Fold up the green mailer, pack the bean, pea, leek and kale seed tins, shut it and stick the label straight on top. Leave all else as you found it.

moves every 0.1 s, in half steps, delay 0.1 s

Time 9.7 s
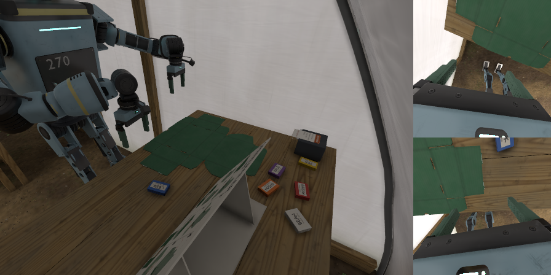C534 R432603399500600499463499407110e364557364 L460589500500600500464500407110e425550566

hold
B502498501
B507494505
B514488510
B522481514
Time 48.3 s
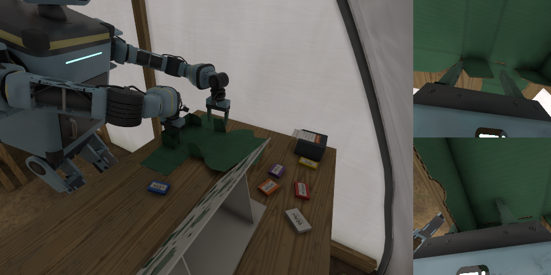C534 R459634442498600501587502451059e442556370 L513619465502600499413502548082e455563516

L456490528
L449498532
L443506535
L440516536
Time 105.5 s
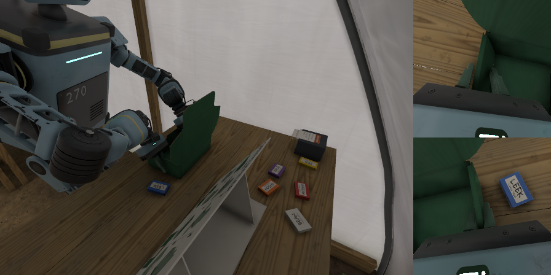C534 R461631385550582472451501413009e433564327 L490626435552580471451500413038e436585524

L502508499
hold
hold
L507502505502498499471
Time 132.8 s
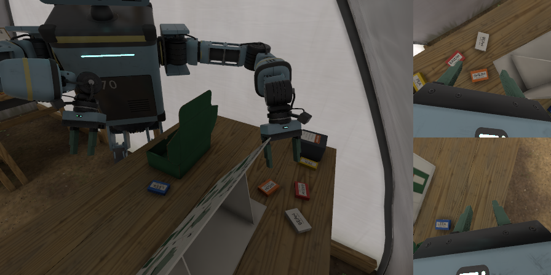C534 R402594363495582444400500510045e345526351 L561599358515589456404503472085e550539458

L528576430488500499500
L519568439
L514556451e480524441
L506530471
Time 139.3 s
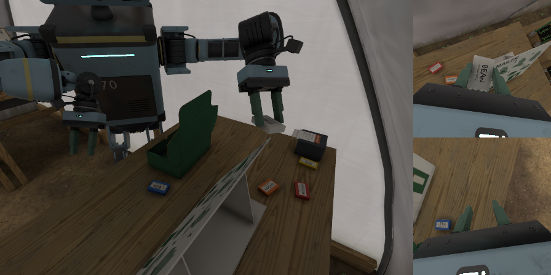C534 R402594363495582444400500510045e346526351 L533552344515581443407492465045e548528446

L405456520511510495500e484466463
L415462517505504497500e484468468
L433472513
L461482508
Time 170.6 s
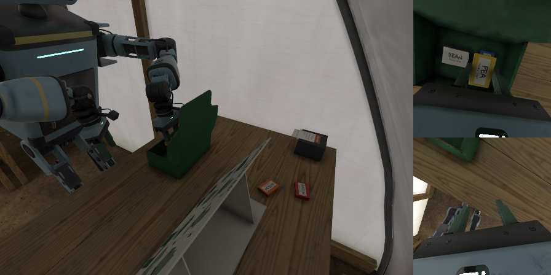C534 R411610387521598504518500402061e376530316 L468615405521597489452500412045e451540485

L501552488
L502538495
L502522499500500500500
hold
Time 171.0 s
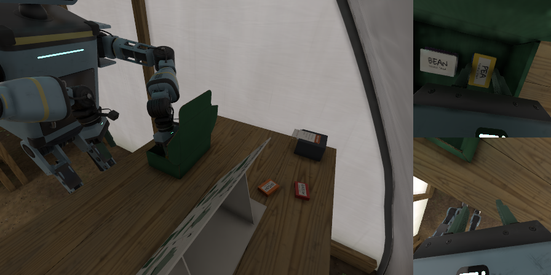C534 R411610387521598504518500402061e376530316 L468627402521597488452500413045e449548480

hold
hold
R519482493500494500484 L500502500500500500516
R537464484502488499500 L501494502
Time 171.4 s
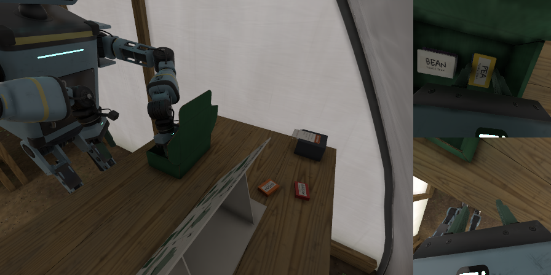C534 R412609387520598504519500402059e376530316 L468628402521597488451500413055e449549480

R545456482501484497500 L504456507500502500500
R545458482501482497500 L510414515500504500500e511448528
R543458483501480497500 L518398527499512498500e514436542
R545458482501478497500 L525402537501520497500e512440552
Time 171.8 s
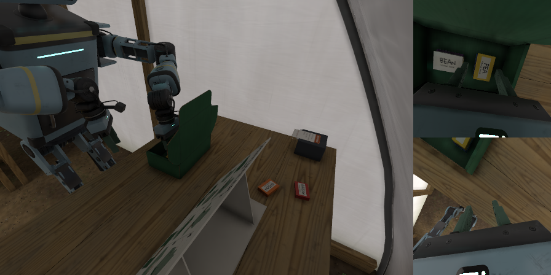C534 R421600383521597507530501405045e374525315 L470616404521597488449500414061e450543483

R543462483501478497500 L531410549504526494500e509448560
R541462484501480497500 L538412555504528489500e505448564
R537466484501480497500 L539420557506530486500e501452560
R535468485501478497500 L541426556510530484500e496456555
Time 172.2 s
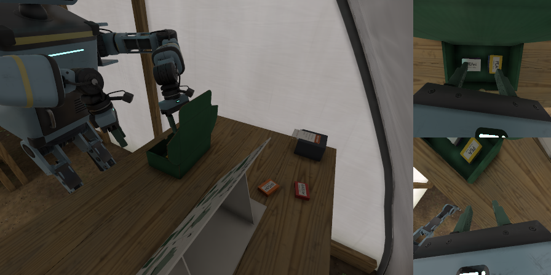C534 R429592380521597512545501411045e372522314 L476597415525596485434505425061e452531496

R536470487501478497500 L539434552512530483500e494460547
R536472487501478497500 L536444547513530485500
R536472487501478497500 L532452542512534492500
R534470488503480496500 L530458534510534497500
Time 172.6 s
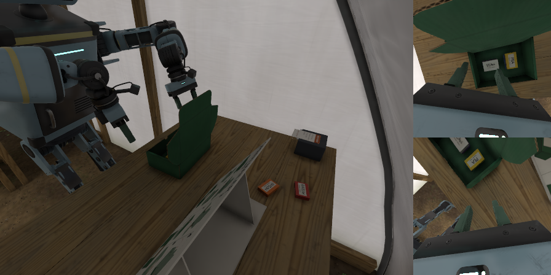C534 R437586377521596516559500420045e372520314 L484583426532594486419519444061e451523507

R534474488502480499500 L527466527507536501500
R538476486502478499500e512494510 L522472522506536504500
R541476489501478497500 L520476519503536505500
R543474488501480497500 L520480517500536509500
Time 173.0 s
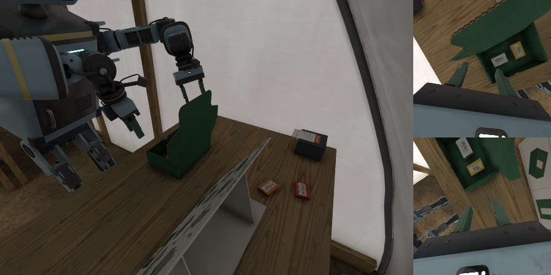C534 R445580374519596521571501430045e373520316 L489576432526595483407520468061e450520513

R545476487502480499500 L519486515501534511500
R548478485502478499500 L518486514499534512500
R553482485501480497500 L516488510499536512500
R556486486501482497500 L519490511499536512500
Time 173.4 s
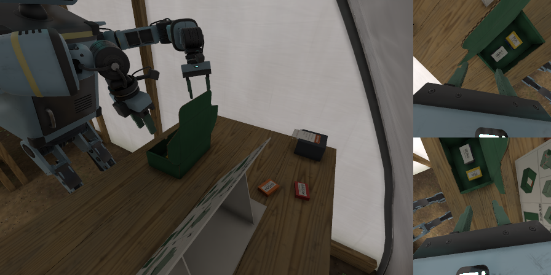C534 R455575371516596525582501442045e378521320 L493572435513596477401512494061e449522515

R556494488501484497500 L520490508496534511500e504502485
R555502489501488497500 L521492510496534511500
R542514495 L525494510498536510500
R527520500 L529498508498536510500
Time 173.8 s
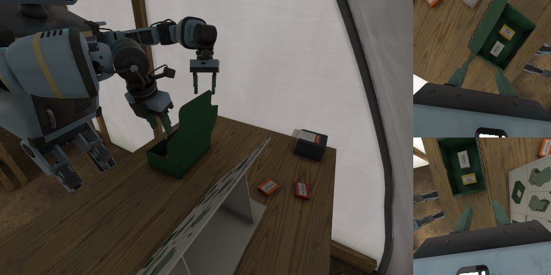C534 R467574369515595527587500451045e386523327 L497570437498596473402504520061e450523513

R513514503e510500511 L535500507497536508500
L538508506498534505500
R500500500 L537526502498526501500
L531538496498516501500
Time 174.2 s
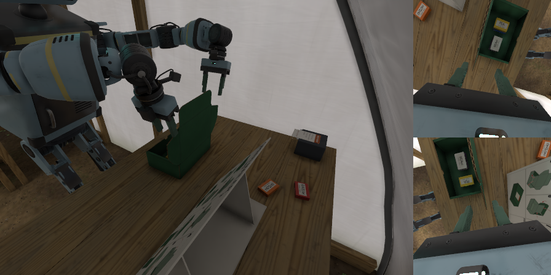C534 R469576369515595527587500451045e388524329 L505571438486595473410500544061e452526502

L521530497
hold
L500500500501500497500
hold
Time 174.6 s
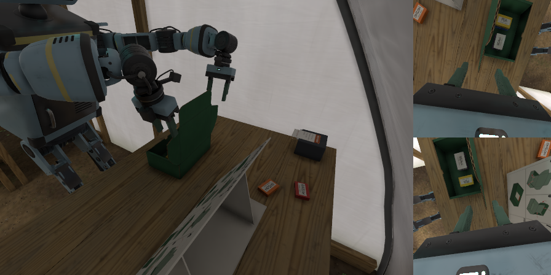C534 R469577369515595527587500451045e388524329 L508576438485595473412500548061e452529494

hold
hold
hold
R506532508500498500495 L496530491500500500479
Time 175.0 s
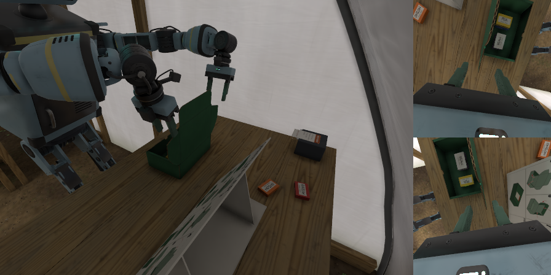C534 R469577369515595527587500451045e388524329 L508576438485595473412500548061e452529494

R512562514 L491560482
R512570516501500502500 L490566480
R511550513 L494548483498502501500
R504526507 L494526492
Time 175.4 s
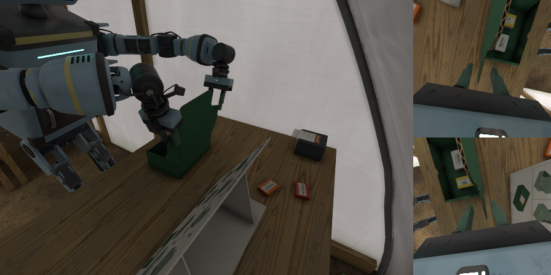C534 R471588372514595527587501452040e390530331 L507587435485595473413500549040e452534494

L496508497500500500500
hold
hold
R500502500500500500460 L501502502500500500460
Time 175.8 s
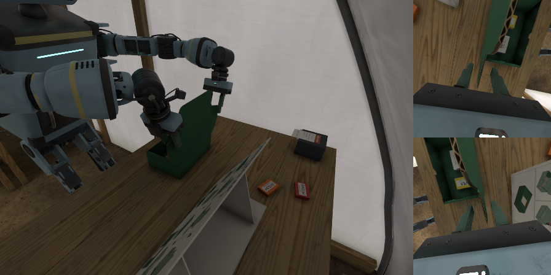C534 R471590373515595527587500452040e391532332 L506589434485595473413500549040e452536493

hold
hold
hold
hold
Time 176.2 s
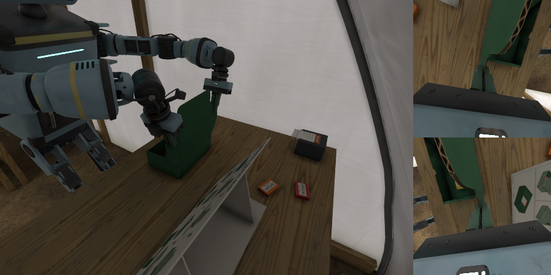C534 R471590373515595527587500452003e391532332 L506589434485595473413500549003e452536494

hold
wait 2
R497500504500516500500e496488496 L496500502500484500500e502490521
R495500507500532500500 L493500504500468500500
R493500508500538500500 L491500504500462500500
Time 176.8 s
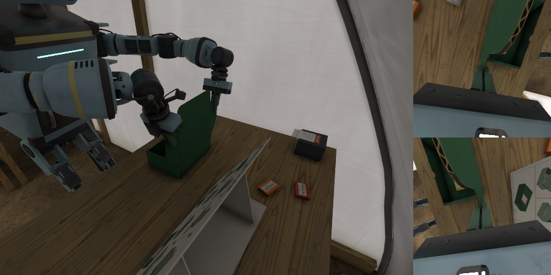C534 R471590373518595525581500442002e390530331 L506589434488595471408500538003e452535498

R493500508500538500500 L490500503500462500500
R495500509500538500500 L489500501500462500500
R495500509500538500500 L489500501500462500500
R495500509501538502500e498480501 L488500499500464500500
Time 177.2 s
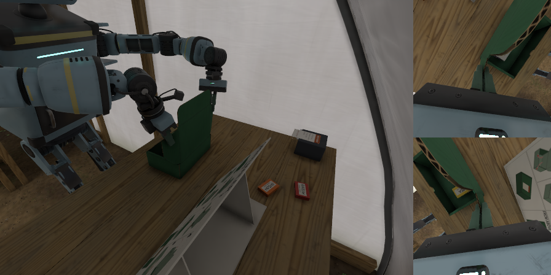C534 R470590374524595520565500424003e388528329 L504589435496595469401500514003e452534505

R495500509501538502500 L490500498500464500500
R495500509498538501500 L489500496500462500500e498486519
R496500511498538501500 L489500496500462500500e497482517
R498500510501538502500 L489500496500462500500
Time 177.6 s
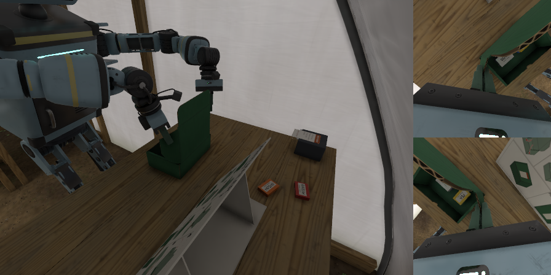C534 R468590376529595512541500409003e388524329 L502589435504595469401500486003e451532511

R499500512501538502500 L489500496500462500500
R499500512499538503500 L490500494500462500500
R499500512499538503500 L490500494500464500500
R499500512501538502500 L490500494500464500500
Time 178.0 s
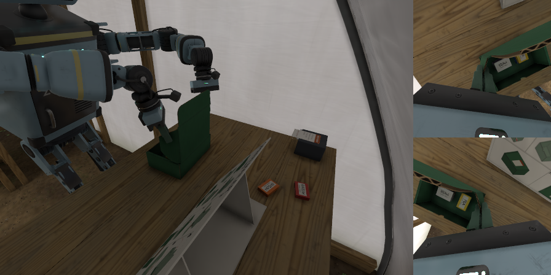C534 R468590378531595504513500401003e389521332 L500589435513595472409500459003e451530514

R499500512500538500500e514484524 L490500494500464500500
R499500512499536498500 L489500492499464498500
R498500514498536496500 L488502493498464496500e499486498
R495502516496536493500 L484502495494464492500e498486505
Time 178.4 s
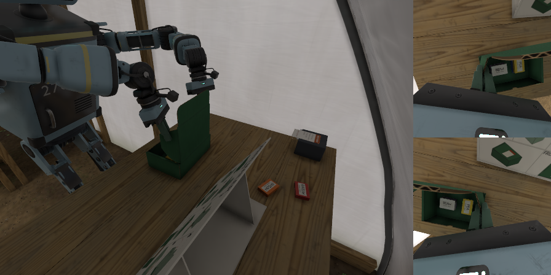C534 R467590381533594493481500402003e392518337 L497589434522595476426501433003e450527514

R493504517495534489500 L481504498492466488500e495488513
R493504517496532487500 L481504498490468489500
R493506517495532485500 L481506498489468487500
R489510519494530483500 L481510498487470487500
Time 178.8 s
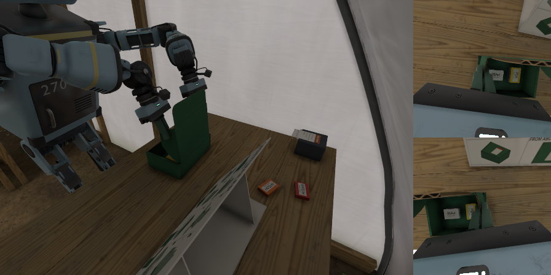C534 R466591384538591483460499408002e394515341 L494590434534591477443501418003e450526517

R487510520492528479500 L479510502485474483500
R485512519489520474500 L478514504483480479500
R480516519488516470500 L474518506480486474500
R478520518484510468500e518504536 L473520509480490472500
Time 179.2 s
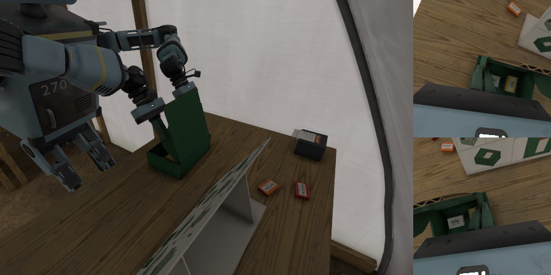C534 R463593387549582470444503417003e396515346 L490592434552582475459498409003e449528521

R479522517484506468500e519510539 L473522509480494472500
R479524517482504469500e522518545 L476526510479498470500
R480526514481502467500e524532544 L478528509480500469500e490548525
R482528513480500468500e522558536 L478530509480502469500
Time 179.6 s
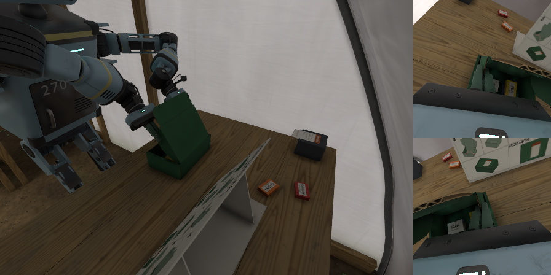C534 R458598390565564458441508420003e400517353 L485597437570563467463493408003e447537528

R484530512480500468500e518582522 L479530508482502469500
R486532512480500468500e514588524 L481532507482502469500
R487532511480500468500e513578536 L483534506480502469500
R491530509480500469500e509572536 L487532504481502471500
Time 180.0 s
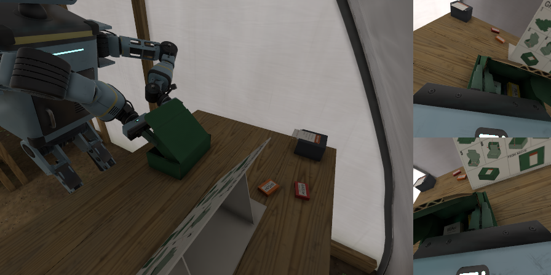C534 R454605392578540451443511418003e404532359 L481604439583539460460490409003e444549531

R493526508483500475500e502570526 L487528502486502476500
R496516506490500485500e498546514 L491518500493502486500
R500506504495500494500
hold
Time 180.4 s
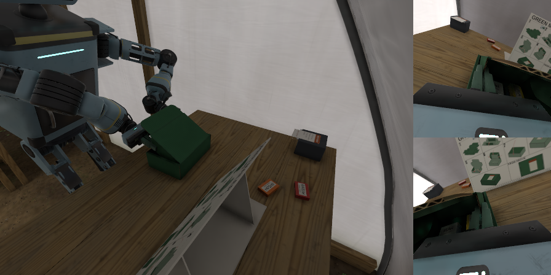C534 R452609393583523449445513417003e404545364 L479608440587523457459488410003e442559530

hold
R501500502498500501530 L496502496500502500530
hold
R503498501 L499500498
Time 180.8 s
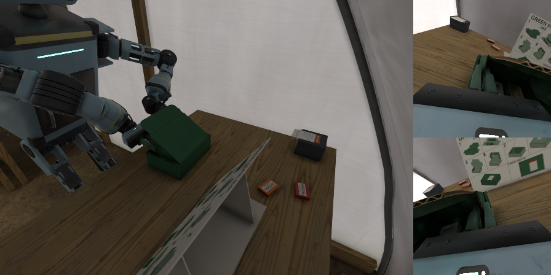C534 R452610393583523449445512417018e404545364 L479608440587522457459488410014e442560530

hold
L503500501
hold
hold
hold
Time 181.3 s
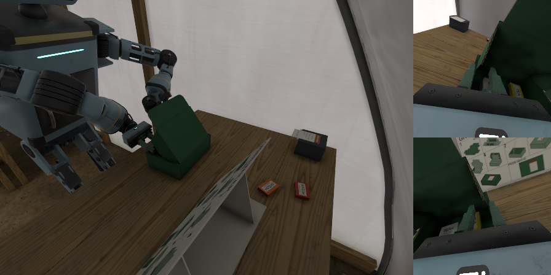C534 R453609393583523449445512417033e405545365 L479608440587523456458488410033e442560530

Re495514489
R500502500e488538470
Re480556459
Re475562459
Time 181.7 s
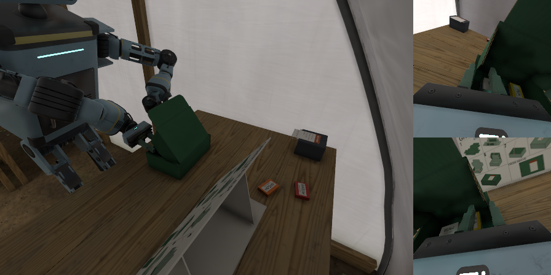C534 R453610394582523448445512417033e403549362 L479609440587523456458488410033e442559530

Re471560463
Re469562469
Re467562474
Re463564478
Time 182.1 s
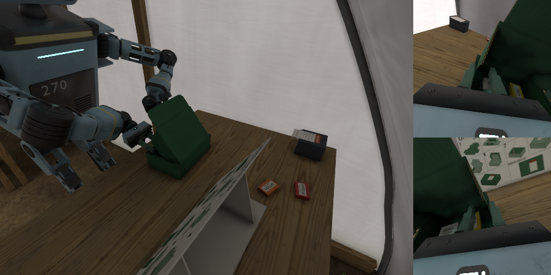C534 R453609393582523448445512417033e397562354 L479608440587523457458488410033e442560530

Re461562484
R498500501500498500500e462556485 L498500501503502501500
R485496501502494513500e474528479 L488498508511506504500
R474490502503490528500 L478492515519508506500
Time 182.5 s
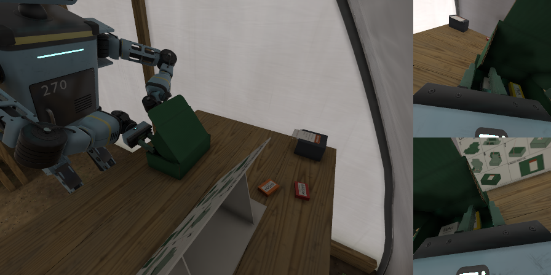C534 R452610393582525449445511417033e389575350 L478608440586524456457489410033e442559531

R470486502503490534500 L474492520522510509500
R469486500503488534500 L475498521521510512500
R472480494497484530500 L486508525516506510500
R477474485491480527500 L494518523509502509500
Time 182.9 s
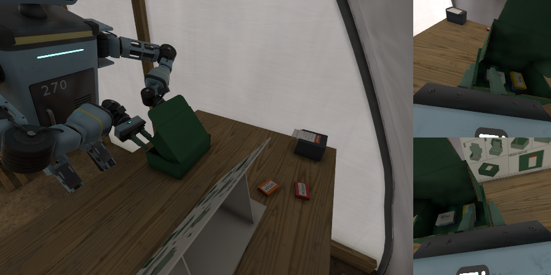C534 R446606393578545457452500412033e387573343 L473607444581537455451499413033e441553536

R482472478487476524500e492454453 L498516514
R485470474486474522500e490448449 L498506505501500502500
R485470474486474522500e488448453
R489468477486474522500e485448456
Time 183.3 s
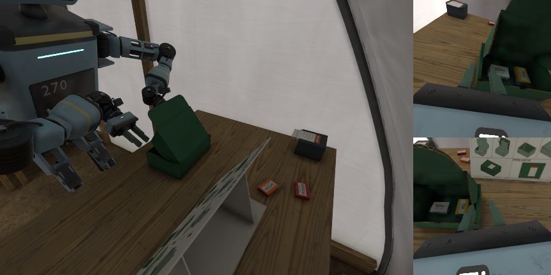C534 R442600389576555466470484406033e385564333 L473610447580541455451500413033e440553539

R493464481486476522500
R496464482486476522500
R500462487486474522500
R504460489486474522500
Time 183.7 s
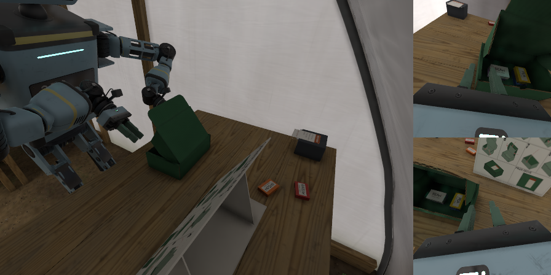C534 R440593384572564474491471405033e383553325 L473610447580541455451500413033e440552539

R507458492486474520500
R511456495486474520500e498442492
R513454498485474523500
R513454500486476522500
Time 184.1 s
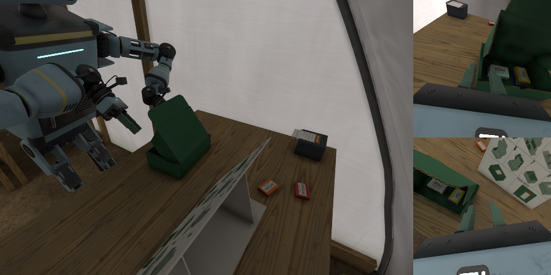C534 R442583383566572480515461409033e381542321 L473609447580540455451500413033e440552539

R513456498486476522500
R513454498486474522500
R513456500486474522500
R514458502486474522500
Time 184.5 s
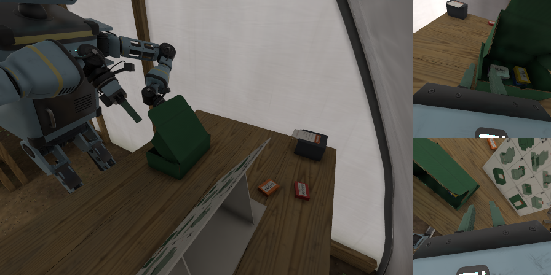C534 R445573383557581483539456419033e382531322 L473610447580541455451500413033e440552539

R519464506485474523500
R524468513484474521500
R535470525486474520500
R545474538486474522500e542470557
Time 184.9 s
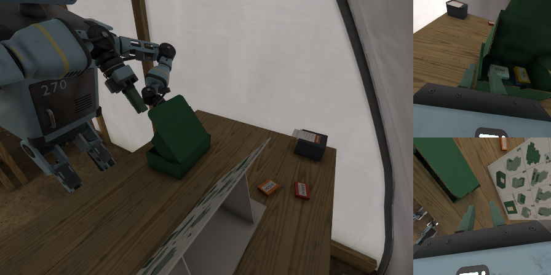C534 R449566385546587484560456434033e385524326 L473610447580541455451500413033e440552539

R554484551486474522500e551474575
R558494558486476520500e551484586
R563504565489482514500e550496593
R565516568494488510500e545504596
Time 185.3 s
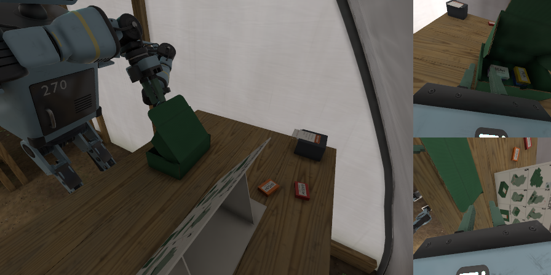C534 R461563396535592482578461451033e395519342 L473609447580540455451500413033e440552539

R566528575
R566530575
R557530566
R546528553
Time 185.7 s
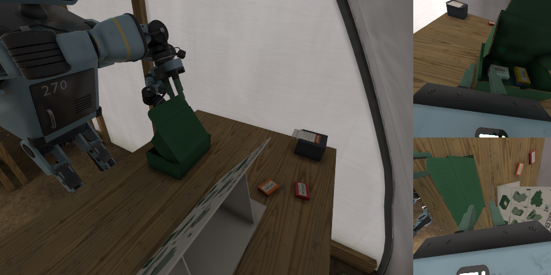C534 R475568412532593482581463454033e404521363 L473610447580541455451500413033e440553539

R526516530
R509506509
hold
hold
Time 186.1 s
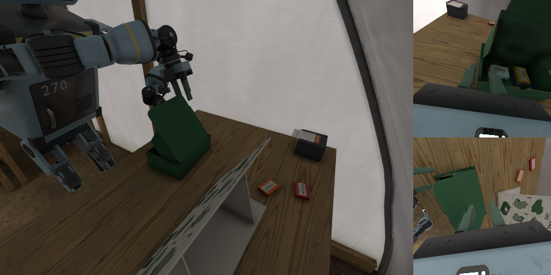C534 R479571417532593482581463454033e406524374 L473610447580541455451500413033e440553539

hold
R500500500500498500500
R500500500500498500540 L502506495499500498500
R500500500500500500540 L506518486496500493500e506514477
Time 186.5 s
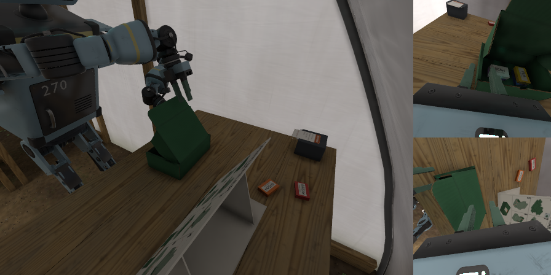C534 R479571417533593482581463455033e406524374 L473610447580540455451500413033e440553539

R500502500500500500540 L511528481496498493500
R500500500500500500532 L513532485
R500502500 L509528491501500502500
L505512497
